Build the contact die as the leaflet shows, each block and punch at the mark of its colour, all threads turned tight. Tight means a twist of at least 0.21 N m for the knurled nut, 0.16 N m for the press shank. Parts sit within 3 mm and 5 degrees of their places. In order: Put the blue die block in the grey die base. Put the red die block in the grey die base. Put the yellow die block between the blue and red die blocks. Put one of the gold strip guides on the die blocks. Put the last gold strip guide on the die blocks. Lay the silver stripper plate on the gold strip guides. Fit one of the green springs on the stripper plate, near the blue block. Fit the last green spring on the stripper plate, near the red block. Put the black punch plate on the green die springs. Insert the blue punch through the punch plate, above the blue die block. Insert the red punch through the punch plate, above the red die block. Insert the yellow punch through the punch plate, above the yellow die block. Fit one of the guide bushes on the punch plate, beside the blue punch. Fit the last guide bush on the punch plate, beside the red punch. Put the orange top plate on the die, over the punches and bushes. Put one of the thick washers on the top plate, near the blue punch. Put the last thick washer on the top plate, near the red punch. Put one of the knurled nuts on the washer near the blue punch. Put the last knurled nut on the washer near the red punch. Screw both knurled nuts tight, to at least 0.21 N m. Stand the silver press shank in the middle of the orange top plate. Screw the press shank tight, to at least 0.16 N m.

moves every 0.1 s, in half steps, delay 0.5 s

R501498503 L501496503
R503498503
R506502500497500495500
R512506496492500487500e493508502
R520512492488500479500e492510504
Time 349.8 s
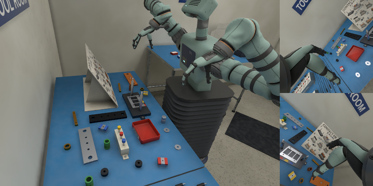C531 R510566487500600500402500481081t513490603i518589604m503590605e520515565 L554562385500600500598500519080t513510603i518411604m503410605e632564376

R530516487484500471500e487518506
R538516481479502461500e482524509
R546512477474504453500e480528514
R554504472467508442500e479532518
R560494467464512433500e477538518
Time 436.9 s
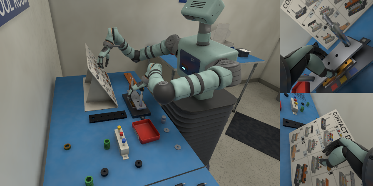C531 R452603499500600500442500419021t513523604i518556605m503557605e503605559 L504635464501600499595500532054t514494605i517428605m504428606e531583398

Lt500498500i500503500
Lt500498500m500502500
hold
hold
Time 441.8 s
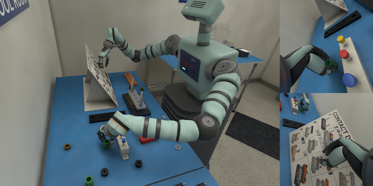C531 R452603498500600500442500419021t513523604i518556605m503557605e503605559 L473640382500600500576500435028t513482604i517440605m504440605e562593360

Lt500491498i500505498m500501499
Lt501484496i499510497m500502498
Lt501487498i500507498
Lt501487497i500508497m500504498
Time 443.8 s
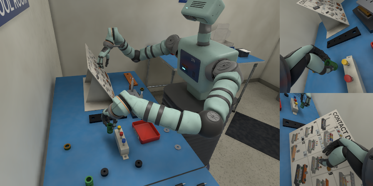C531 R452603498500600500442500419021t513523604i518556605m503557605e503605559 L476623396500600500575500434018t513478604i517448605m503446605e562584357

L534482627502504501500
L535492628
L536496626500504500500
L537496625500504500500
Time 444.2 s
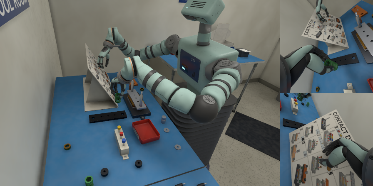C531 R452603498500600500442500419021t513523604i518556605m503557605e503605559 L482601424500600499574500432018t513478604i517448605m503447605e554572361

L536496618503504499500
L530498596
L523500570502502501500e475504557
L515506537
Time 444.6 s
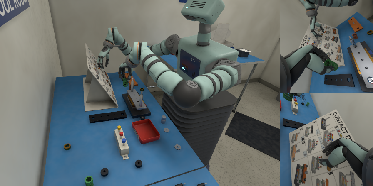C531 R452603498500600500442500419021t513523604i518556605m503557605e503605559 L489597452500600500572500431018t513478604i517448605m503447605e542566373

L507512513
L504510502
hold
hold
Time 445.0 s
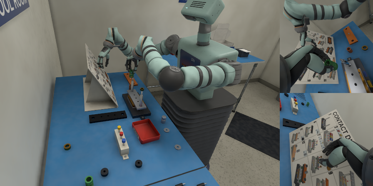C531 R452603499500600500442500419021t513523604i518556605m503557605e503605559 L496597478500600500570499429018t513478604i517448605m503447605e532562390

hold
hold
hold
L503496495t501481494m501507497
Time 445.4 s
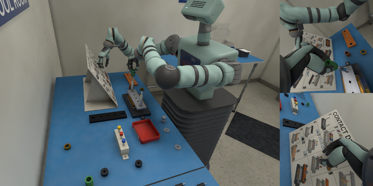C531 R452603498500600500442500419021t513523604i518556605m503557605e503605559 L498599483500600500570500429018t513478604i517448605m503447605e530564394

hold
hold
hold
L503498499
L504502502
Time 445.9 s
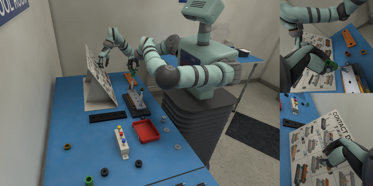C531 R452603499500600500442500419021t513523604i518556605m503557605e503605559 L498599483500600500570500428018t513478604i517448605m503447605e530564394

L504512502
L504526502
L504542502
L503556499
L503564499
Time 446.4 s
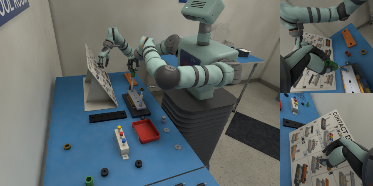C531 R452603499500600500442500419021t513523604i518556605m503557605e503605559 L498599483500600500570500429018t513478604i517448605m504447605e531564394

L503564499
L504560497
L504552497
L503536499
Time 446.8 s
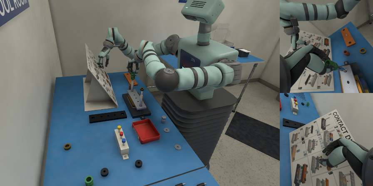C531 R452603499500600500442500419021t513523604i518556605m503557605e503605559 L498606483500600500570500429018t513478604i517448605m504447605e530568394

L503522499t500485496i500509497m500505498
L503508499t500495499i500503499m500502499
L503500499t500501500i500499500m500499500
Lt500501500i500499500m500499500
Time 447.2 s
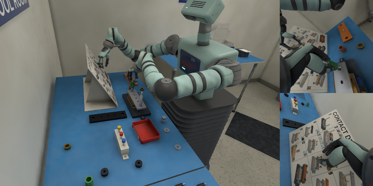C531 R452603499500600500442500419021t513523604i518556605m503557605e503605559 L498620483500600500570500429018t513478604i517448605m504447605e531579394

Lt500501500i500498500m500498500
Lt500502500i500498500m500498500
Lt500505500i500493500m500494500
Lt500506500i500493500m500493500
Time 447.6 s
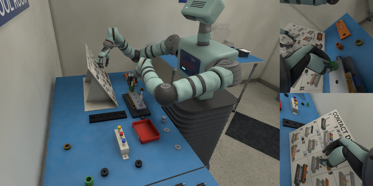C531 R452603499500600500442500419021t513523604i518556605m503557605e503605559 L498627483500600500570500428019t512478604i517448605m504446605e532583394

Lt500503500i500494500
hold
Lt500499500
hold
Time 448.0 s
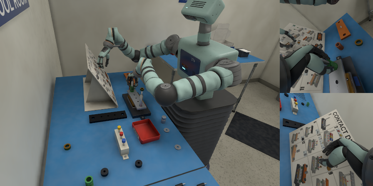C531 R452603499500600500442500419021t513523604i518556605m503557605e503605559 L498627483500600500570500428023t512480605i517445605m504444605e532583394

hold
R515496497500492500500t500494501i500506500m500505500 L503484499
R533498492500480500500t500491501i500509500m500508500 L503466499t500501500i500498500m500499500
R559502485500464500500t500492500 L503440495
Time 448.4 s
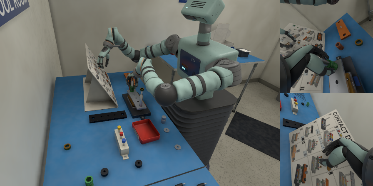C531 R452603499500600500442500419021t513523604i518556605m503557605e503605559 L498627483500600500570500429034t512485605i517438605m503437605e532583394

R582512479500450500500e513520505 L502418487500498500500m500499500
R595536477500442500500e525540499 L494412463500490500500
R594560474500442500500e534554495 L486420435500482500500
R574574477501454498500e541560490 L480446402500474500500
R552578486501468498500e544560484 L475470382500468500500
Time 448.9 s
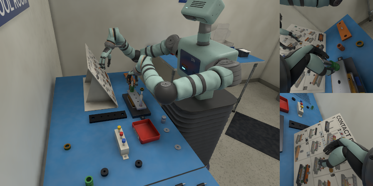C531 R457604498500600500450500413033t513517605i518562606m503562606e503605560 L498622483500600500570500429035t512484605i517437605m503437605e532581394

R529558492500482500500 L473486374500466500500
R513534497 L473494372500464500500
R504514500 L473498372498464499500
L473500372498464499500
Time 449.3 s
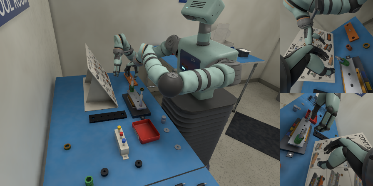C531 R476614493499600500489500401038t513514604i518565606m503564606e509613561 L495605473500600500577501436036t512485605i517436605m503436605e533568388

L473498372500464500500
L472498371500464500500
L472498371498464499500
L473498374498464499500
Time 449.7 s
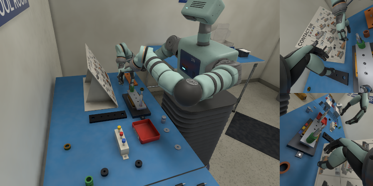C531 R481625492500600500500500400038t513514604i518565606m503564606e517623559 L489602445499600501591501458036t512485605i517436605m503436605e544565371

L473496374497464501500
L473496374497464501500
L473498374497466501500
L473500374497466501500
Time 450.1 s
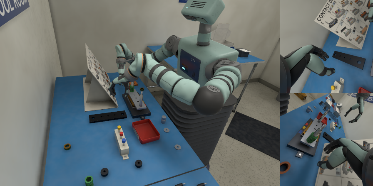C531 R481625491500600500500500400038t513514604i518565606m503564606e517623559 L482603416500600501599500484036t512485605i517436605m503436605e556564359

L471512373499464502500
L471528373499464502500
L472554375498464499500
L472580380497466501500
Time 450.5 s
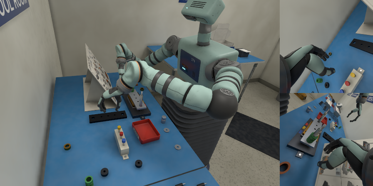C531 R481625491500600500500500400038t513514604i518565606m503564606e517623559 L476602388500600501599500511036t512485605i517436605m503436605e564563354

L476596398497470501500
L484596422497476501500
L491578455497486501500
L496554482
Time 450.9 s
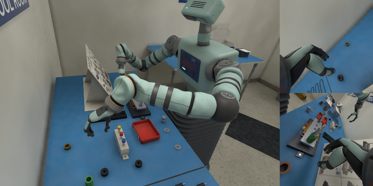C531 R481625491500600500500500400038t513514604i518565606m503564606e517623559 L469607360500600501593500537036t512485605i517436605m503436605e565565354

L499528497
L501508503
hold
hold
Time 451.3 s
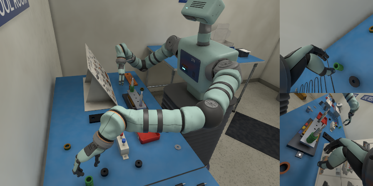C531 R481625491500600500500500400038t513514604i518565606m503564606e517623559 L465627339501600501583499555036t512485605i517436605m503436605e559575358

hold
hold
L503496504
L502496505
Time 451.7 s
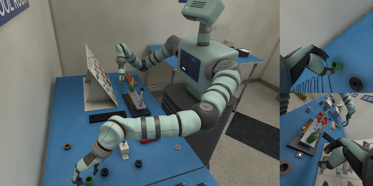C531 R481625491500600500500500400038t513514604i518565606m503564606e517623559 L464633337500600500583500556036t512485605i517436605m503436605e557580360

L502496505
L503496504
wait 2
L503504504
L503514504
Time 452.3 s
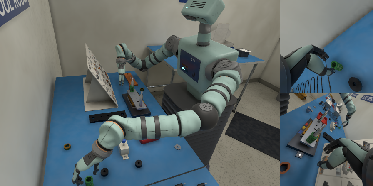C531 R481625491500600500500500400038t513514604i518565606m503564606e517623559 L464633338500600500583500556036t512485605i517436605m503436605e557580360

L503524504
L503528504
L503520504
L501508503
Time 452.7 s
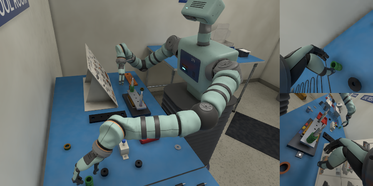C531 R481625491500600500500500400038t513514604i518565606m503564606e517623559 L464633338500600500583500556036t512485605i517436605m503436605e557580360

hold
hold
L504496502t500497500i500503500m500503500
Lt500495500i500505500m500505500
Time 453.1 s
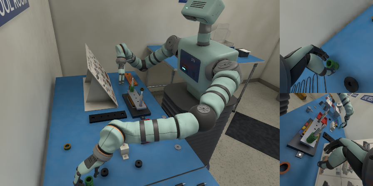C531 R481625491500600500500500400038t513514604i518565606m503564606e517623559 L464639339500600500583500556036t512485605i517436605m503436605e557582361

Lt500495500i500505500m500505500
Lt500495500i500505500m500505500
Lt500496500i500505500m500505500
Lt500496500i500505500m500505500
Lt500501500i500505500m500506500
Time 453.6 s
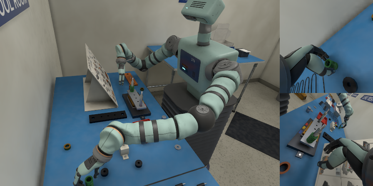C531 R481625491500600500500500400038t513514604i518565606m503564606e517623559 L464640339500600500583500556035t512485605i517436605m503437605e556583361

Lt500497499i500502499m500501499
Lt501488497i500506498m500503498
Lt502479494i500510497m500504498
Lt502479493i500512496m500506498
